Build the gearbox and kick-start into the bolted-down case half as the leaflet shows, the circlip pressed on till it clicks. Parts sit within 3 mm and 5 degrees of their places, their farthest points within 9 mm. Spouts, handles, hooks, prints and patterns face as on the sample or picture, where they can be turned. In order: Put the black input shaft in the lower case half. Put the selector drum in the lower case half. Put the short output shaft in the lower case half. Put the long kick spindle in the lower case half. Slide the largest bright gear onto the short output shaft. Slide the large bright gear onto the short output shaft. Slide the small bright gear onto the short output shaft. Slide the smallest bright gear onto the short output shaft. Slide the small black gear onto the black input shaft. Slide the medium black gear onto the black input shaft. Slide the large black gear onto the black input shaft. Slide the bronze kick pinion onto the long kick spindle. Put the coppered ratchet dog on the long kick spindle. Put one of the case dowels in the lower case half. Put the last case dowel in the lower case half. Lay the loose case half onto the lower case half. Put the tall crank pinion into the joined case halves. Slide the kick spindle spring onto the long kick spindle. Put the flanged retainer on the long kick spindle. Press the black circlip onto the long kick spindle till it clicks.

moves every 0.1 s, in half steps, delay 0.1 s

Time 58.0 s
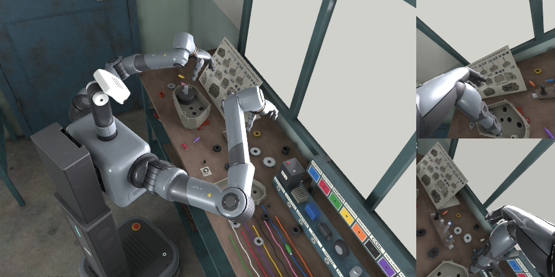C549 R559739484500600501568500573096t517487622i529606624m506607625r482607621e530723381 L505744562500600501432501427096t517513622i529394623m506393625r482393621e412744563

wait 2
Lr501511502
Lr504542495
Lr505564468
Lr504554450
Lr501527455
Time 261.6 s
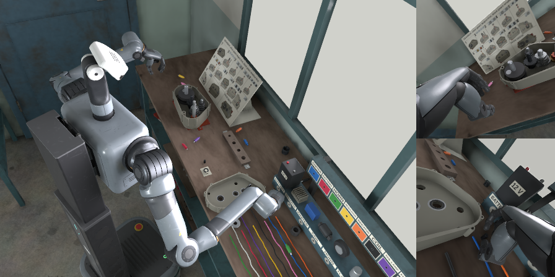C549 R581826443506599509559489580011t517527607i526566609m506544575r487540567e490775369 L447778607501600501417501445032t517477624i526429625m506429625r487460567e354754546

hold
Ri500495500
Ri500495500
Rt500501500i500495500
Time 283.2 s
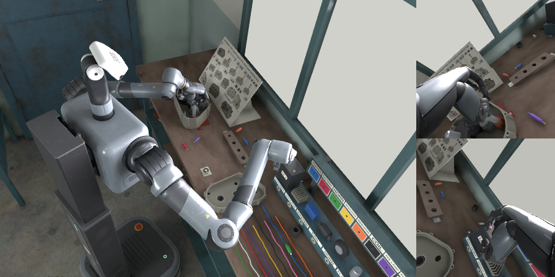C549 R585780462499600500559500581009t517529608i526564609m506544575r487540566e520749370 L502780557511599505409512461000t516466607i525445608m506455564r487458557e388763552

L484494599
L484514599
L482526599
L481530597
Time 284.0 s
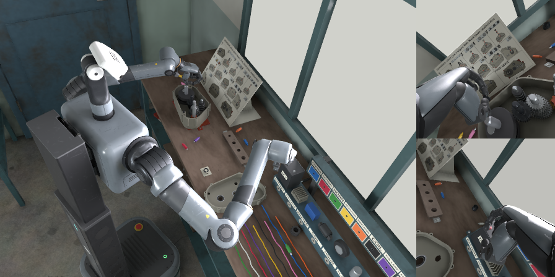C549 R585779462500600500559500581009t517529608i526564609m506544575r487540566e520749370 L494788600511599505409512461000t516466607i525445608m506455564r487458557e384756556

L488542566
L491540545
L495530529
L496520517
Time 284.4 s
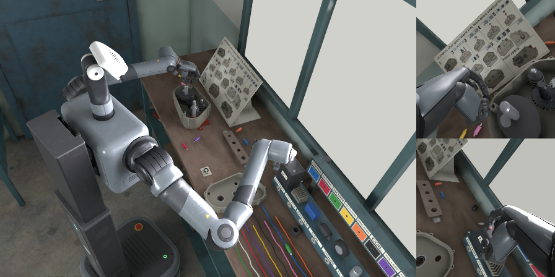C549 R585780462500600500559500581009t517529608i526564609m506544575r487540566e520749370 L493797611511599505409512461000t516466607i525445608m506455564r487458557e387756556

L499512508t504492497i500507496r500499499
hold
hold
hold
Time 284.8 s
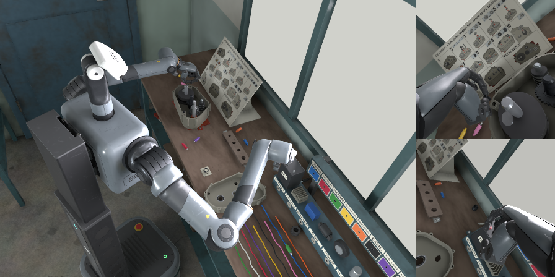C549 R585780462499600500559500581009t517529608i526564609m506544575r487540566e520749370 L493798613511599505409512461000t518466607i525445608m506455564r486457556e387756556

L498500500
hold
hold
L494512497
L489522495
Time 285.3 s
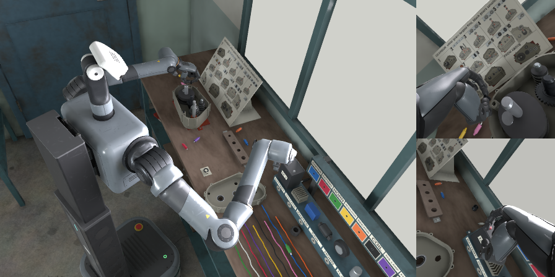C549 R585779462499600500559500581009t517529608i526564609m506544575r487540566e520749370 L492799613511599505409512461000t518466608i525445608m506455564r486457556e387757556

L491520495
L498512498
L500508500
L502504502
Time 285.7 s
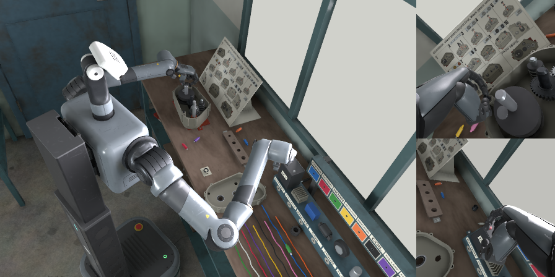C549 R585779462500600500559500581009t517529608i526564609m506544575r487540566e520749370 L491803612511599505409512461000t518466608i525445608m506455564r486457556e386758555

L502504504
hold
L500504502
hold
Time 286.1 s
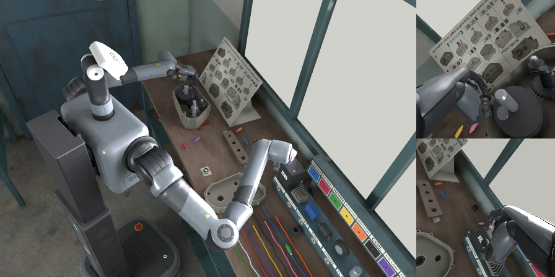C549 R585780462499600500559500581009t517529608i526564609m506544575r487540566e520749370 L491803612511599505409512461000t518466607i525445608m506455564r486457556e387758555

hold
hold
hold
L498504498
hold
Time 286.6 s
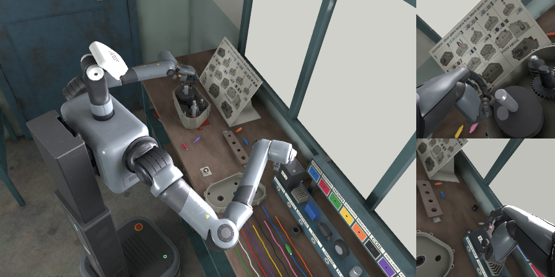C549 R585779462500600500559500581009t517529608i526564609m506544575r487540566e520749370 L491803612511599505409512461000t518466607i525445608m506455564r486457556e387758555

L500504498
L500506498
hold
L498508500
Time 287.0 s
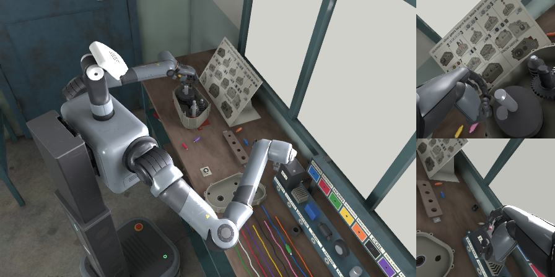C549 R585779462500600500559500581009t517529608i526564609m506544575r487540566e520749370 L491803612511599505409512461000t518466607i525445608m506455564r486457556e386758555

L498510500
L498510500
L500512500
hold
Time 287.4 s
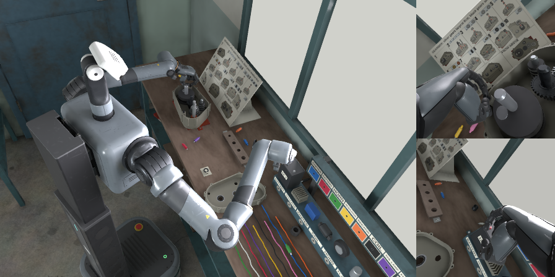C549 R585779462500600500559500581009t517529608i526564609m506544575r487540566e520749370 L491804612511599505409512461000t518466607i525445608m506455564r486457556e387758555

L500512500
L500512500
hold
hold
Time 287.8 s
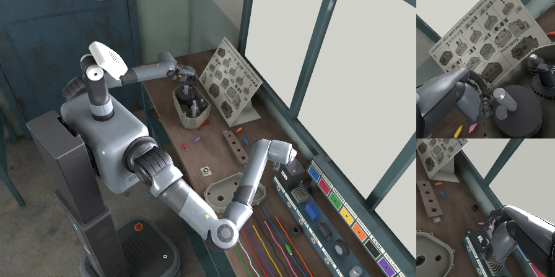C549 R585779462500600500559500581009t517529608i526564609m506544575r487540566e520749370 L491804612511599505409512461000t518466607i525445608m506455564r486457556e387759555

L498508500t501494498i500506497
L498504500t500498499i500502499
L498502500t500501500i500499500
L500498500t500502500
L500486498497500506500t500502500i500498500
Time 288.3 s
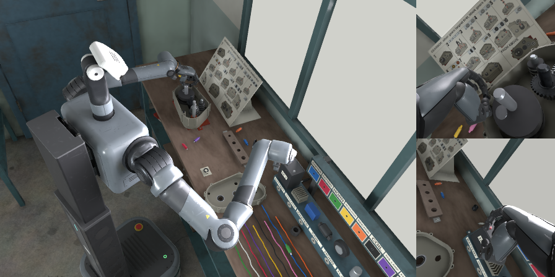C549 R585780462499600500559500581009t517529608i526564609m506544575r487540566e520749370 L491804612511599505409512461000t518466607i525444608m506455564r486457556e387758555

L502476498493500513500t500502500i500498500
L504480500495500511500
L502492500t500500501i500497500m500501504r500502504
Lm500502507r500501505
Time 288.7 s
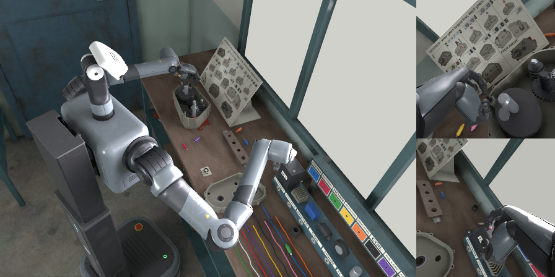C549 R585780462499600500559500581009t517529608i526564609m506544575r487540566e520749370 L491801612504600502408505460003t518468607i525442608m506455564r486457556e389756557

Lm500502507r500501505
Lt500496500i500502501m500500508r500501508
Lt500494500i500504501
Li500504500
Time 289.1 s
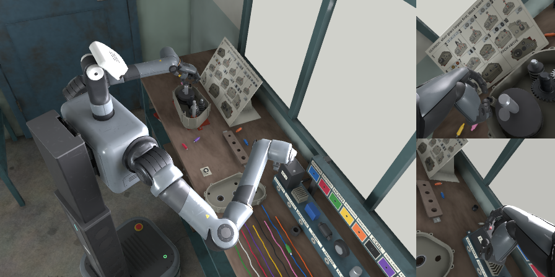C549 R585779462500600500559500581009t517529608i526564609m506544575r487540566e520749370 L491801612504600502408505460001t518466608i525441609m506457573r487459564e389756557

Lt500496500i500505500
L500502500t500497500i500505500
L500506498t500497500i500505500
L502510498t500496500i500504500
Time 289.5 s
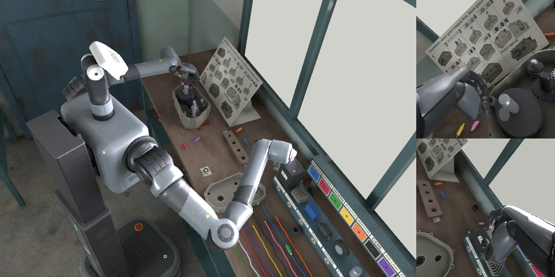C549 R585779462499600500559500581009t517529608i526564609m506544575r487540566e520749370 L491801612504600502408505460000t518461608i524447609m506456575r487459567e389756557

L500512498t500498498i500503498
L498516500t501493496i499508495m500500497r500500498
L498518502t502487492i499513490r500500497
L498520504t503483491i499516489m500500497
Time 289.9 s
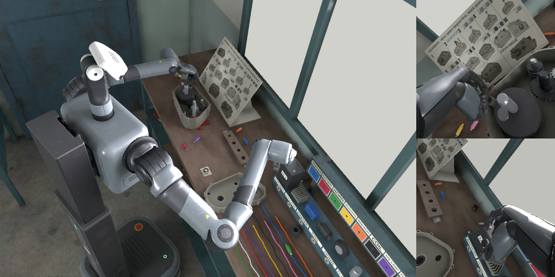C549 R585779462500600500559500581009t517529608i526564609m506544575r487540566e520749370 L491802612505600502408505460000t517460606i524449608m506456574r487459566e389756556

L498522502m500500497r500500497
L500524500m500500497r500500497
L500528498m500500497
L498530496m500500497r500500497
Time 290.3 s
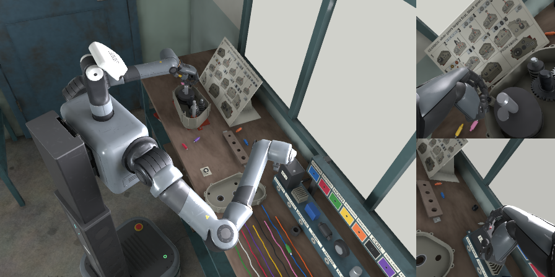C549 R585779462500600500559500581009t517529608i526564609m506544575r487540566e520749370 L492802612505600503408506460000t516457605i524450608m506456570r487459562e390757556

L498530498m500500497
L496530500m500500497r500500497
L496528500m500500497
Lm500500497r500499498
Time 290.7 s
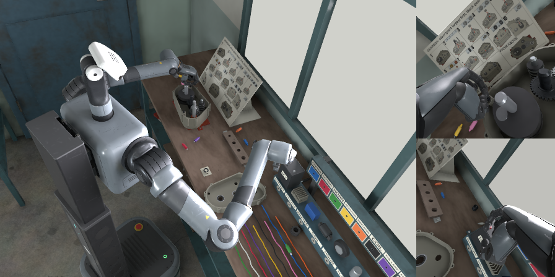C549 R585779462500600500559500581009t517529608i526564609m506544575r487540566e520749370 L492803612505600503408506460000t516457605i524450608m506456566r487459559e390757556

Lm500499498r500499498
hold
L496526500t504486492i499514490r500499499
L498516500t503492496i499508494m500500502r500500502
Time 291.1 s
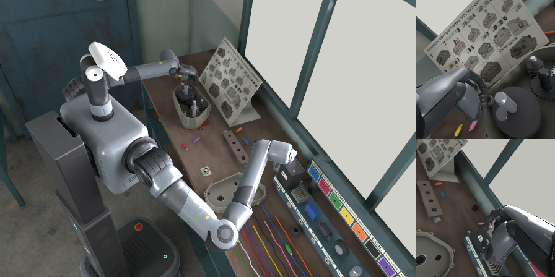C549 R585779462500600500559500581009t517529608i526564609m506544575r487540566e520749370 L492803612505600503408506460000t516457605i524450607m506455564r487458557e390757556

L498506500t502504501i501496499m500500506r500501505
L498492500t501514503i501487501m500501510r500503507e495490507
L500480500t501515504i501486502m500501508r500502507
L502480500t500511502m500500505r500500505
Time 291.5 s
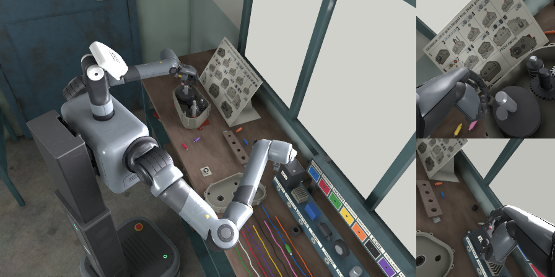C549 R585780462499600500559501581009t517529608i526564609m506544575r487540566e520749370 L491802612504600502408504460000t517464607i525443608m506456571r487460562e389755557

Lm500500502r500499503
Li500499500
Lm500500501
hold
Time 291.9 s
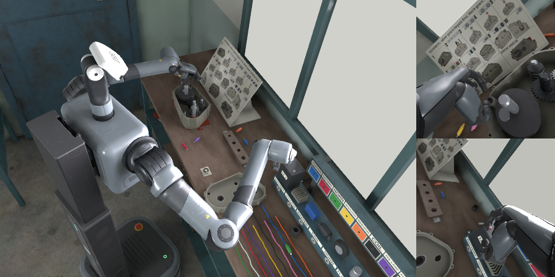C549 R585779462500600500559500581009t517529608i526564609m506544575r487540566e520749370 L491800612504600502408505460009t517471608i526436609m506456574r487460566e389755557

hold
hold
L500488498
L500478500
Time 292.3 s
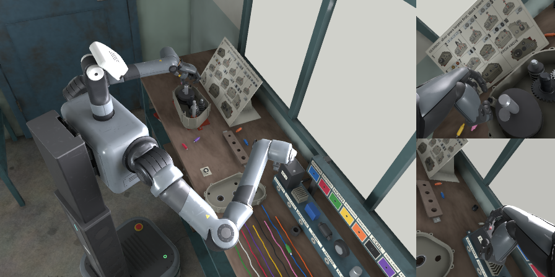C549 R585779462499600500559500581009t517529608i526564609m506544575r487540566e520749370 L491800612504600502408505460009t517472608i526436609m506456575r487460566e389755557

L498484500
L500496498
hold
hold
L500500500
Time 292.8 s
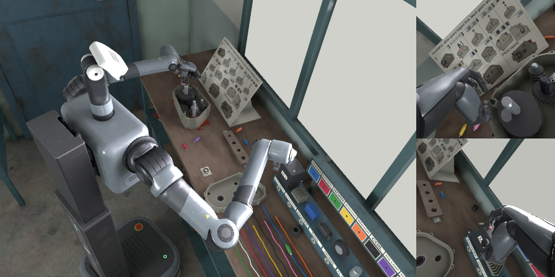C549 R585779462499600500559500581009t517529608i526564609m506544575r487540566e520749370 L491798612504600502408505460009t517472608i526436609m506456575r487460566e389754558

Lt500503504i500495506m500500504
Lt499513512i501483514m500498520
Lt500528515i503468515m500477541
Lt500532511i503467509m500445544
Lt501527504i502475501m500446530
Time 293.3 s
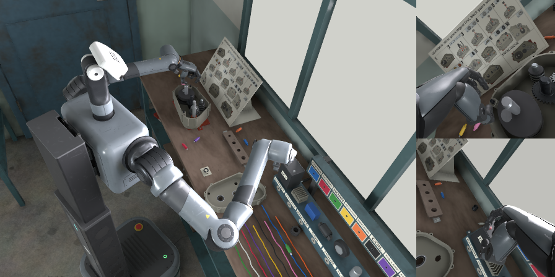C549 R585779462499600500559500581009t517529608i526564609m506544575r487540566e520749370 L491798612504600502408505460043t516490621i527412625m506448605r487460566e389754558

Lt501516499i501488498m500457510
Lt500508498m500480500
Lt500504499
hold
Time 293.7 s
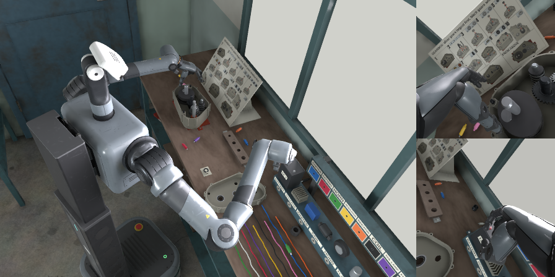C549 R585779462499600500559500581009t517529608i526564609m506544575r487540566e520749370 L491798612504600502408505460096t517511622i529394623m506395625r487460566e389754558

hold
hold
hold
Rt500497504i500504506m500500504
Rt500486512i501517514m500505522
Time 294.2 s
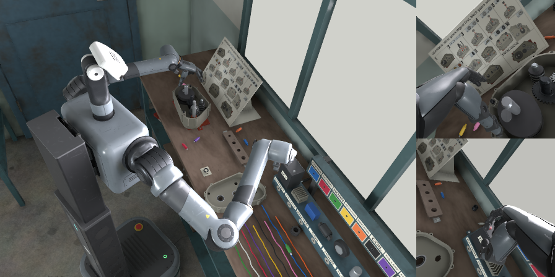C549 R585779462499600500559500581010t517528608i526565610m506544576r487540566e520749370 L491798612504600502408505460096t517513622i529394623m506393624r487460566e389754558

Rt500471515i503532515m500528542
Rt500466511i503533509m500552544
Rt500472504i502525501m500553528
Rt500484499
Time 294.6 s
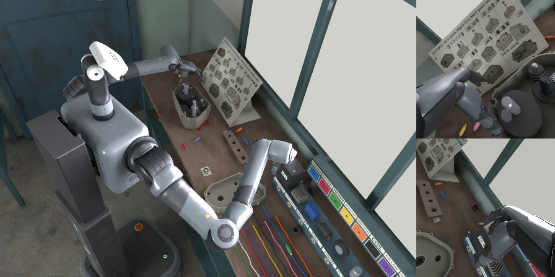C549 R585780462499600500559500581084t517494624i529602625m506588625r487540566e520749370 L491798612504600502408505460096t517513622i529394623m506393624r487460566e389754558

Rm500519500
hold
R498502498t500502500i499494501m500497499 L500496498t500498501i500502501m500503500
R491508495500494500500t500507501i499488501m500489499 L502482486500504500500t500492502i499508501m500509500
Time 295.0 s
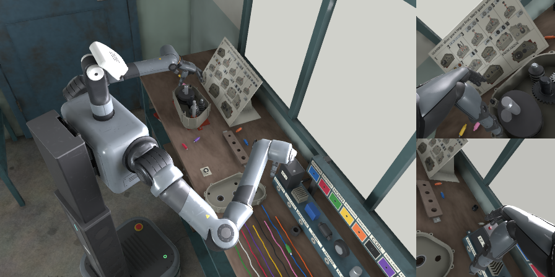C549 R585780462499600500559500581096t517488622i529604624m506605625r487540566e520749370 L491797612504600502408505460096t517513622i529394624m506393624r487460566e388754558

R484514488500486498500t500512502i499485501m500488500 L507466471500510500500t500489501i499511501m500512500
R474522481500478498500t500516501i499488500m500488500 L514454446500516500500t500489501i499512500m500512500
R467530476502470500500t500514501i499488500m500487501 L521450423500522500500t500488500i499511500m500512500
R465532474502468502500t500511500i499488500m500488500 L523460409500528502500t500488500i499512500m500512500
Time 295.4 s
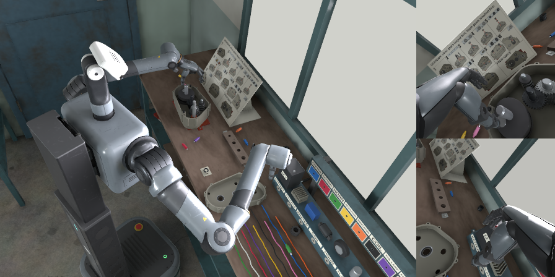C549 R579785459501600500545499589068t517504624i527588625m506589625r487540566e516750366 L494788600504600502404505471075t517500624i528408625m506408624r487460566e387752559

R465534474502468500500t500511500i499488500m500488500 L526470402500530502500t500488500i499513500m500512500
R465534474500466500500t500511500i499488500m500488500 L526476400500530500500t500488500i499512500m500512500
R465534474500466500500t500510500i499488500m500488500 L526478400498530500500t500489500i499512500m500512500
R465532474502468500500t500509500i500495500m500489500 L526478400498530500500t500490500i499512500m500512500
